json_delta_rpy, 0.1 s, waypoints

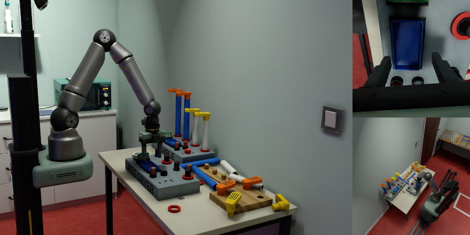R 402 -93 121, 0 0 -100, 99 10 0, 67. Base. Camera -244 -1531 662, 46 86 -22, 88 -47 2

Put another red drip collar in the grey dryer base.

{"arm": {"position": {"x": 21.7, "y": -14.3, "z": 20.0}, "rotation": {"roll": 0.0, "pitch": 0.0, "yaw": 9.0}, "grip": 0.64}}
